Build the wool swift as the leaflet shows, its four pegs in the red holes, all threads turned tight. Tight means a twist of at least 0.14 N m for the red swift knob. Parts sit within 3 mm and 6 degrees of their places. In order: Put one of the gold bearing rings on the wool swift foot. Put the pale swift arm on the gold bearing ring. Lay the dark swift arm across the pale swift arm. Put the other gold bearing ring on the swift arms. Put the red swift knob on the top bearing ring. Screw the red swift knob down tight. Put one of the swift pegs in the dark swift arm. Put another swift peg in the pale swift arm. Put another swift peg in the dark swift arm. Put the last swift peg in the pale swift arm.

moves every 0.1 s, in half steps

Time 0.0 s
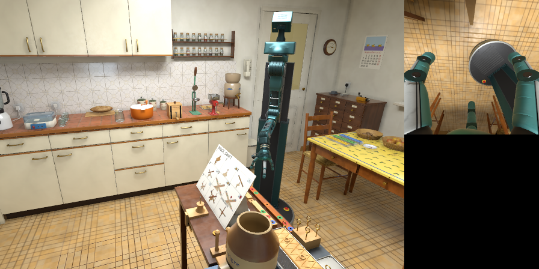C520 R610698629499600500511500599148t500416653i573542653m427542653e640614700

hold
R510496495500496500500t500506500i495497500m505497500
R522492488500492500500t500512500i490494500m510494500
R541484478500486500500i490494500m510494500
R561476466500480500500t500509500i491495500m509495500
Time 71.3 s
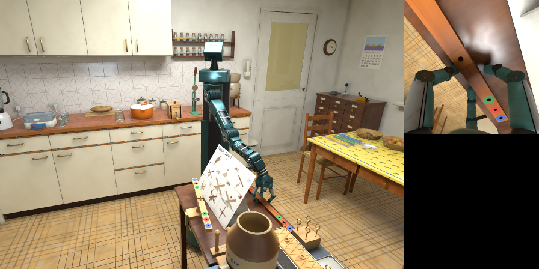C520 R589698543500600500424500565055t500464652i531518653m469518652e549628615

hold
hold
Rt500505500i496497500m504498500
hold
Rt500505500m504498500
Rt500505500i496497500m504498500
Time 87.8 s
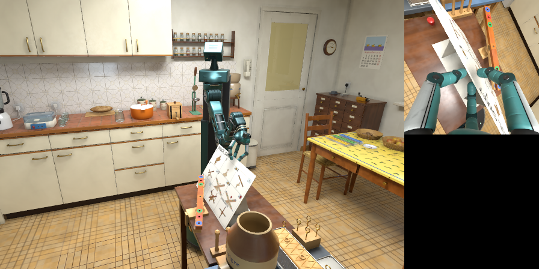C520 R548638549467581452417500556023t500481653i517510652m483510652e539643625

Rt500505500i496498500m504498500
Rt500505500i496498500m504498500
Rt500505500i496498500m504498500
Rt500505500i496497500m504498500
Rt500505500i496497500m504498500
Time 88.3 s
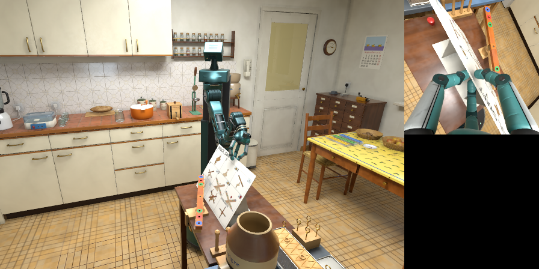C520 R548638549467581452417500556011t500487653i512507653m488507652e539643625

Rt500499500i496497500m504498500
Ri495497500m504498500
Ri500500499m505497500
Ri500500499
Rt500502499i497498498m502499498
R499500499t500507497i490494496m508496495
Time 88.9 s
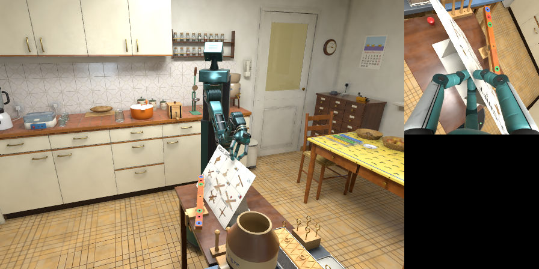C520 R548638549467581452417500556006t500487652i510506653m492505653e539643625

Rt500511495i484491492m513492491
Rt500513493i481489488m517490488
Rt500508496i484491490m514492491
Rt500505497i486492491m511494493
Rt500504498i486492492
hold
Ri485492491
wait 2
R500498500
hold
Ri484492491m511495494
Ri484492491m511495494
Ri484492491m511495494
R501498501i484492491m512495493
R514494505i484492490m512495493
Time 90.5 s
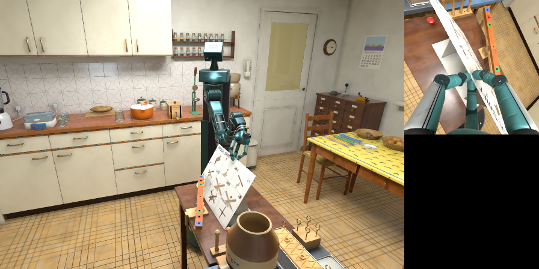C520 R548637549467581452417500556002t500491651i509505653m493504652e539642625

R529490510i484492490m512496493
R539490514i484492490m512496493
R543494515t500504498i484492490m512496493
R546496515500502500500t500505497i482491489m513495492
R546498515t500507497i481491488m515494491
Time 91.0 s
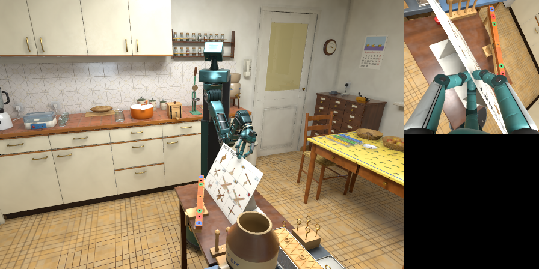C520 R558636552467581452418500557002t500491651i509505653m493504652e545641626

R545498516t500509495m516491489
R545498516
R546498515
R546498515
R543498515
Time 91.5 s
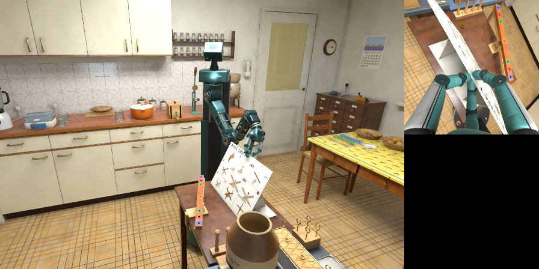C520 R570636556467581452418500557001t500492650i509505653m493504652e552640629

R543500515
R539502514
R533504511
R524504509499502499500
R517502505
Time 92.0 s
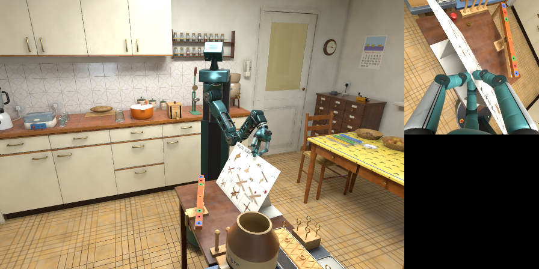C520 R579637559466581452418500557001t500492650i509505653m494504652e557640631

R507502504
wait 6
R499500501
hold
hold
hold
Rt500507496i484491490m513493491
Rt500499499i494496495m503498496
Rt500491501i505503499m493504500
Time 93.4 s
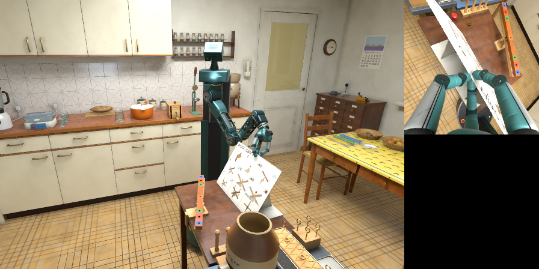C520 R580637559466581452418501558001t500491650i509505653m493504651e558640632

R499500499t500488502i508505500m489506501
Rt500488503i509505500m488507502
R500500500m490506502
Rt500498500i503501500
Rm499500500
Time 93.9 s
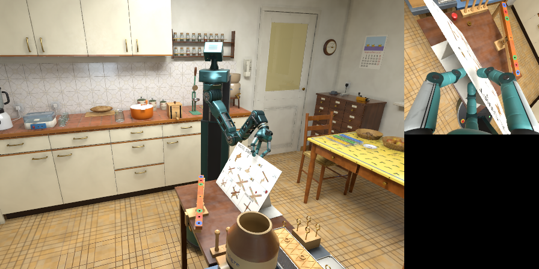C520 R580637559467581452418501558027t500478653i518511652m480511653e558640632

Rm502499499
Rt500501500
Rm502499500
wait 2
R506490503t500494500i505503500m495503500
R510480504
R512476505
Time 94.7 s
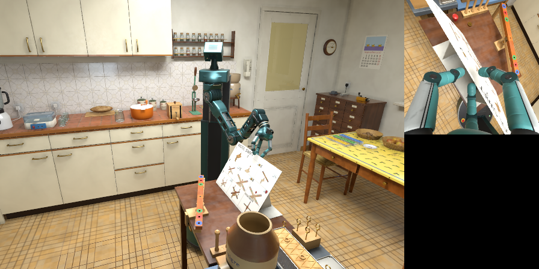C520 R582635560467581452418501558034t500475652i522513652m479512653e559639631

R510480504i502501500
R506488503
hold
R500500500
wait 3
R500496500
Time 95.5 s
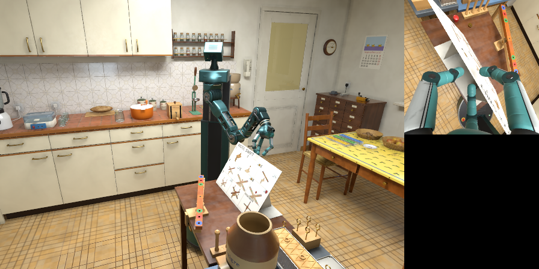C520 R583633560467581452418501558036t500474652i523513652m477513653e561637630

R500488500e501488499
R500478500e500476500
R500466500e500464500
R499456501e501456499
R499446501e504450496
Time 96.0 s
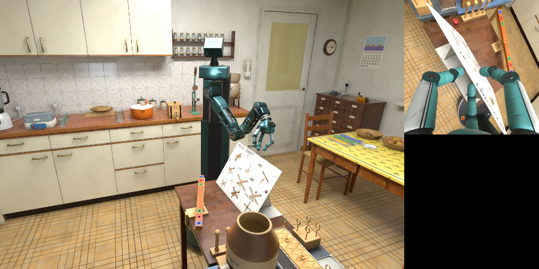C520 R583624560466581452418501558036t500474652i523513652m477513653e561630630

R500448500e504450496
R500454500e501454499
R500456500e501454499
R500456500e501456499
R500458500e501458499
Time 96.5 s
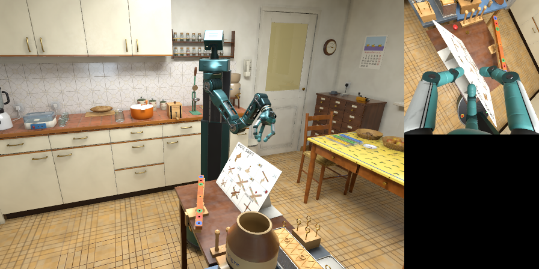C520 R583611560467581452418501558036t500474652i523513652m477513653e561618630

R500462500e500460500
R500462500e500460500
R500462500e499460501
R500458500e500456500
R500456500e500456500
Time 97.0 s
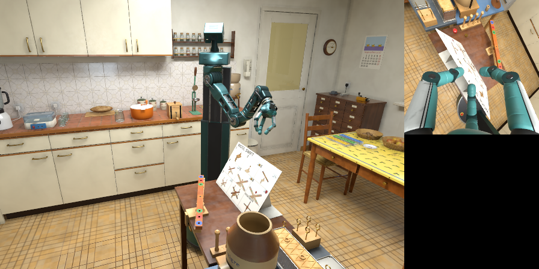C520 R583601560467581452418501558036t500474652i523513652m477513653e561607630

R499456501e501456499
R499458501e500458500
R500458500e500458500
R500460500e500458500
R500468500e497462503
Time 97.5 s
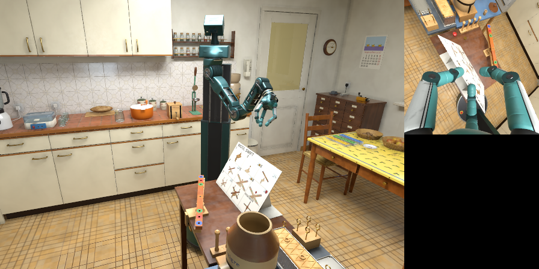C520 R583590560467581452418501558036t500474652i523513652m477513653e561596630

R500478500e496472504
Re497486503
hold
hold
hold
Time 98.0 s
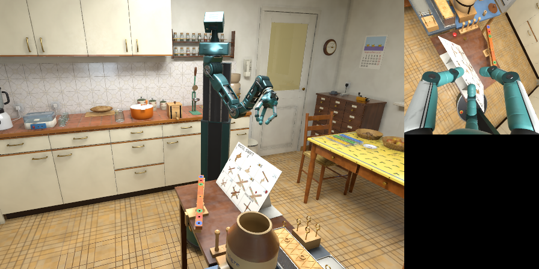C520 R583588560467581452418501558036t500474652i523513652m477513653e561592631

hold
hold
B500500496
B500500488
B500500477
R496500499 B500500467
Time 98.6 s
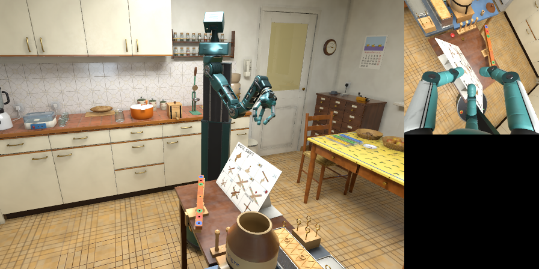C520 R579588558465581453420501560036t500474652i523513652m477513653e559592629

B500500457
B500500449
B500500442
R499498499 B500500435
B500500429
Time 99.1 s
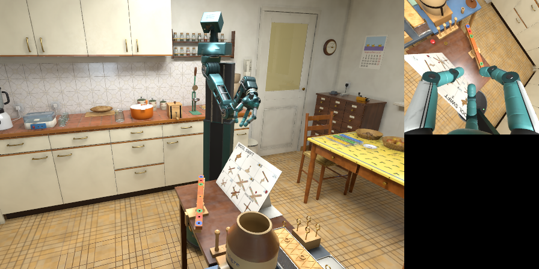C520 R551588551457581460433501574036t500474652i523513652m477513653e545592624

B500500424
R497500500 B500500421
B500500418
B500500417
B500500417
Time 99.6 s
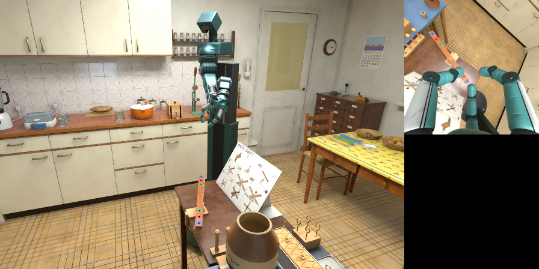C520 R507588550447581475458501591036t500474652i523513652m477513653e523592622

B500500418
B500500420
B500500424
B500500429
R501500501 B500500435
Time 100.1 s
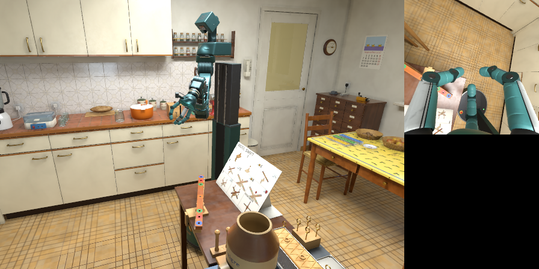C520 R466588561442581491485501599036t500474652i523513652m477513653e502592626

B500500442
B500500450
B500500458
R501498499 B500500467
B500500476
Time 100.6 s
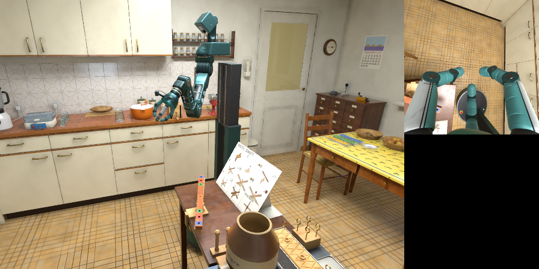C520 R443588574441581501503501600036t500474652i523513652m477513653e490592631

R503500500 B500500487
R504500498
hold
hold
hold
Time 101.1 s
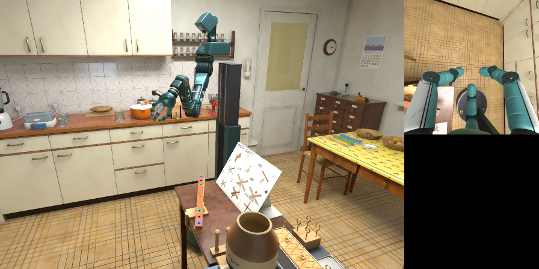C520 R441588576441581503505501600036t500474652i523513652m477513653e488592632

hold
hold
B502500499
B509500495
B520500488
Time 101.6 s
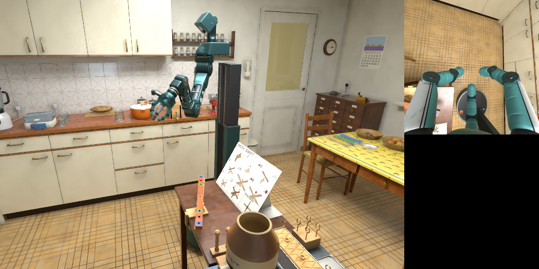C520 R438587576441581503506501600036t500474652i523513652m477513653e487592632

B532499480
B543499473
R484506499 B553499469
B560498466
B564498461
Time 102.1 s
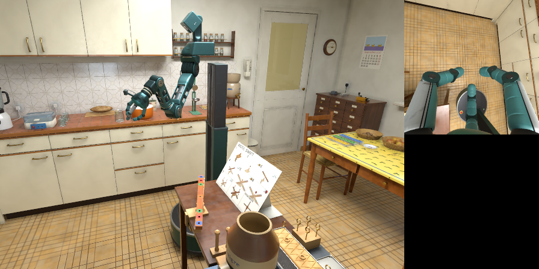C520 R399588578442581510517501599036t500474652i523513652m477513653e458592629

B566498461
B566498461
B564498462
B560498464
B553498469
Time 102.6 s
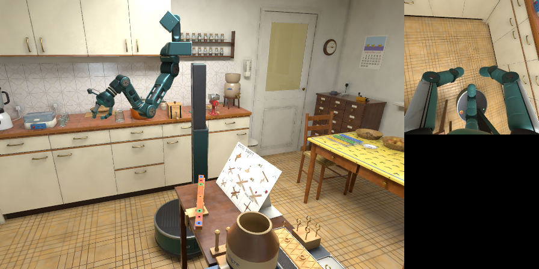C520 R351588588444581518531500595036t500474652i523513652m477513653e416592630

B544499474
B533499482
B521499488
R513494498 B510499495
hold
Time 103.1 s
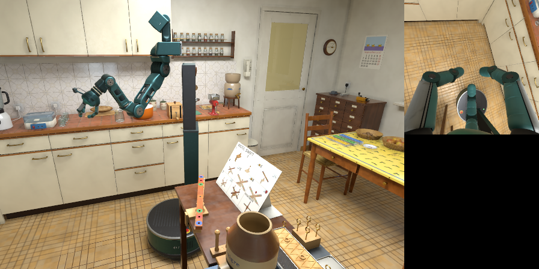C520 R334588593445581520535501594036t500474652i523513652m477513653e397592632

hold
R503500500
hold
hold
hold
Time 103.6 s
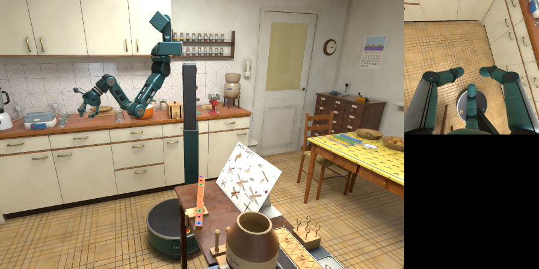C520 R335588593445581520535501594036t500474652i523513652m477513653e397592632

hold
hold
B500500500
B501500502
B504500506
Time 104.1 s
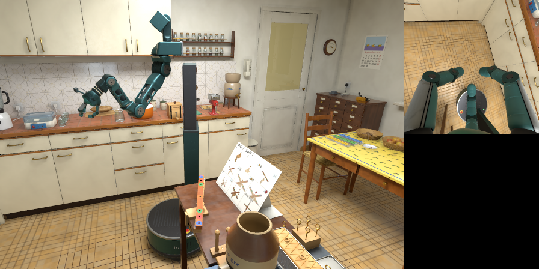C520 R335588592445581520535501594036t500474652i523513652m477513653e397592632

B507500511
B510500516
B513500521
B517500526
B520501531
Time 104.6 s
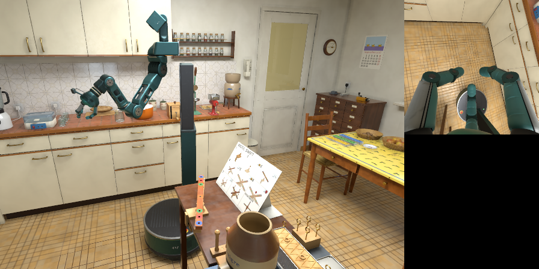C520 R334588584444581516529501596036t500474652i523513652m477513653e394592628

R499500499 B523501535
B525501538
B528501542
B531502548
R501502499 B534502552
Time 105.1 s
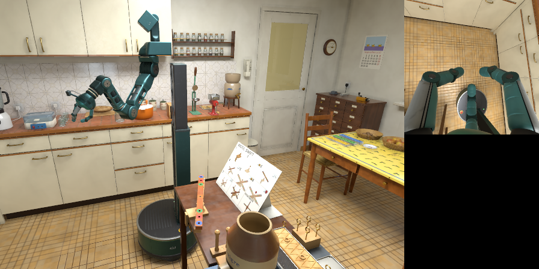C520 R336588566442581508514501599036t500474652i523513652m477513653e389592619

R500502497 B536502554
B539502557
B541503562
B543503565
B545504567
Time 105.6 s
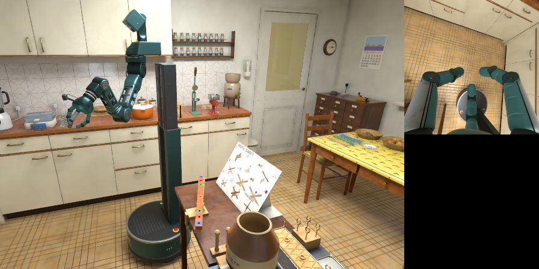C520 R343588540441581495492501600036t500474652i523513652m477513653e383592604

R501500499 B548504569
B550504571
B552504572
B553504576
B554505578
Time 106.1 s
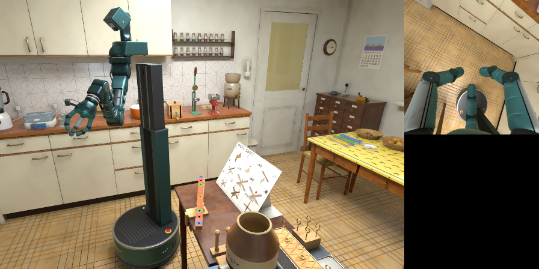C520 R359588510445581479465501594036t500474652i523513652m477513653e381592583

B555505580
R504500498 B557505581
B558505581
B559505584
B560505585
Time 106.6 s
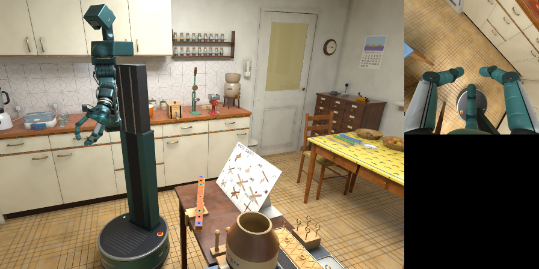C520 R387588484454581463438501578036t500474652i523513652m477513653e385592560

B560506587
B560506587
B561506586
B561506586
B561506587
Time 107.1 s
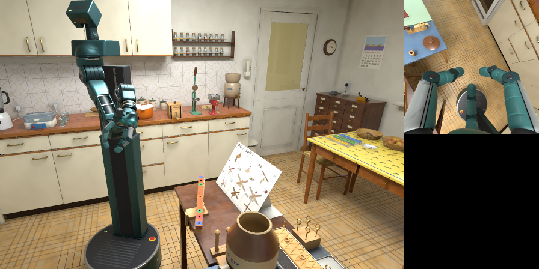C520 R424588466469581450416501554036t500474652i523513652m477513653e397592538

B561506586
B561506585
B560506585
B559505583
B558505581
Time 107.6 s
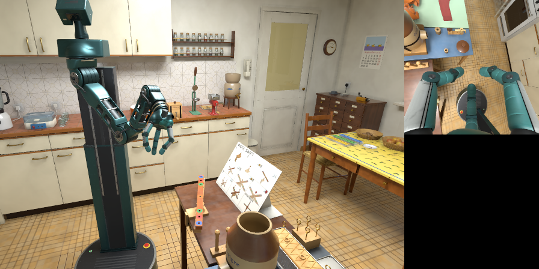C520 R463588462487581443403501524036t500474652i523513652m477513653e415592520

B557505580
B556505579
B555505576
B553504573
B552504571
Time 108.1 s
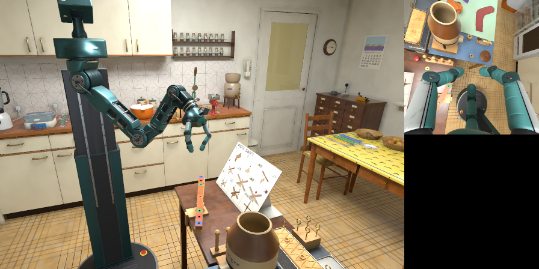C520 R500588469504581441400501493036t500474652i523513652m477513653e436592511

B550504569
B548504567
R499500501 B547503562
B545503559
B542503557
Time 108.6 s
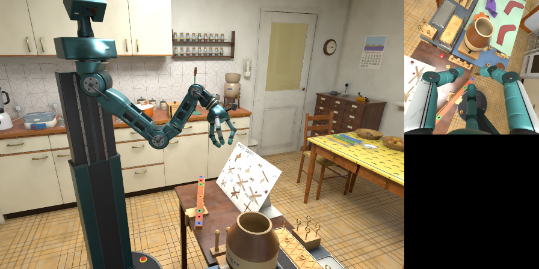C520 R528588484519581445405501468036t500474652i523513652m477513653e456592508

B540502554
B538502549
B535502546
B532501543
B530501538
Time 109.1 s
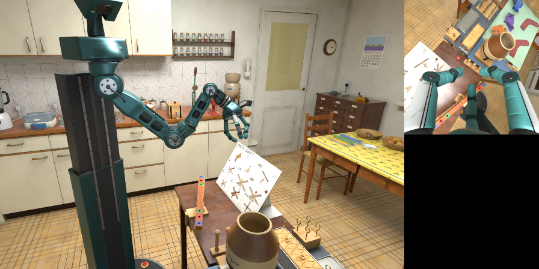C520 R546588500530581449413500450036t500474652i523513652m477513653e471592509

R499498499 B527501535
B525501532
B522500527
B519500524
B515500521
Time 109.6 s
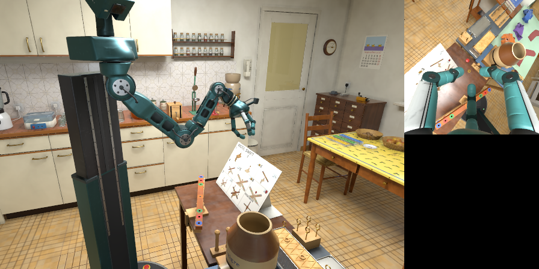C520 R556588510535581453420500440036t500474652i523513652m477513653e481592511

B513500519
R497500500 B510500514
R499500499 B507500511
B503500507
hold
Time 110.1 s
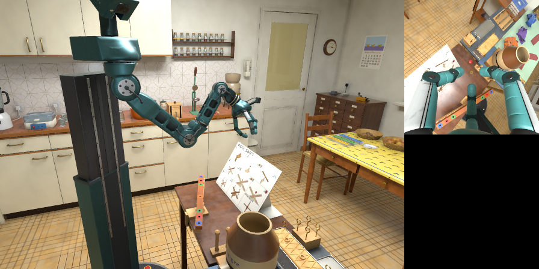C520 R559588513537581454422500438036t500474652i523513652m477513653e485592512

hold
R489510503500494503500t500498500i502501500m498501500 B500500500
R482522505500488506500t500492500i507504500m493504500
R473538505502482510500t500490500i509505500m491505500
R466550507503478511500
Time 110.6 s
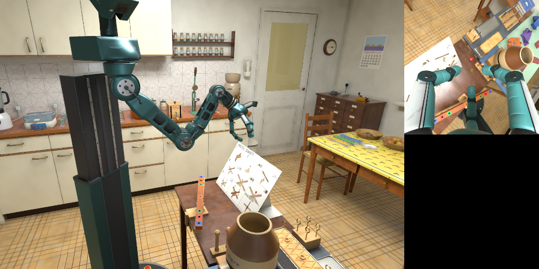C520 R554594515537583459429497430051t500466652i529517652m471517653e482595510

R458560510503472514500
R452564514502468515500
R450566514504468517500t500499500
R450568514504468517500
R452568514504468517500
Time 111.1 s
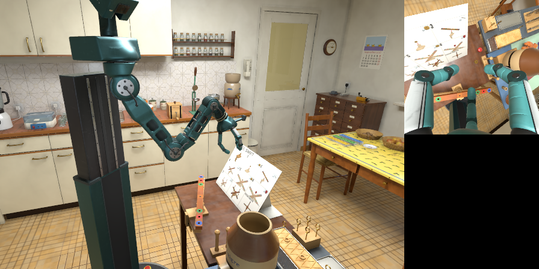C520 R541611519536589472453491412057t500463652i532518652m468518653e471605503

R454568512504468517500
R452566514504468517500
R452566514504466517500
R452568514504466517500
R452568514504468517500
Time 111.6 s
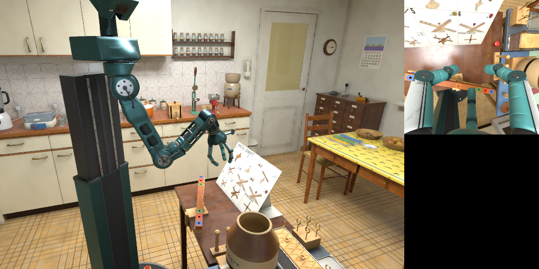C520 R528629523529595484483489402057t500463652i532518652m468518653e459611498

R452568514504468517500
R452566514504468517500
R452566514504468517500
R452568514504468517500
R452568514504466517500
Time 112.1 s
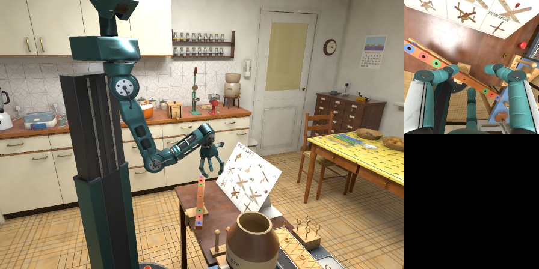C520 R515648527517598494514491401057t500463652i532518652m468518653e451614494

R452568514504468517500
R452568514504468517500
R454566515502468515500
R458560513502470515500
R465550512502476513500
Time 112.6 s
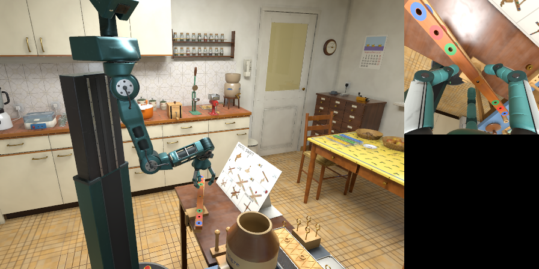C520 R503665530504600499543498410057t500463652i532518652m468518653e447615493

R473536508502482510500
R482524505502488507500
R492512503
R499504501500498500500
hold
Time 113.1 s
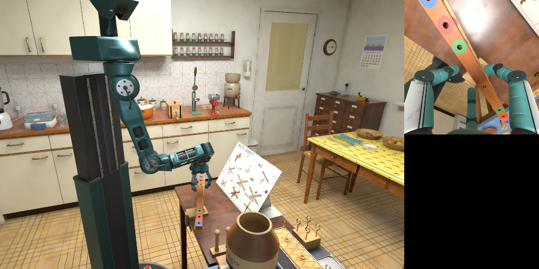C520 R500669531500600500549500413057t500463652i532518652m468518653e446615494

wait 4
R501498499
hold
hold
hold
R500512500
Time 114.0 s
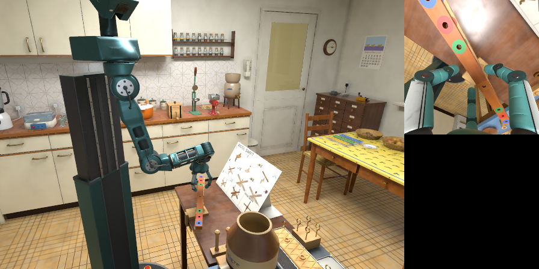C520 R500669531500600500549500413057t500463652i532518652m468518653e447615494

R499524499
R497528500
R499528499
R500522500
R500514500
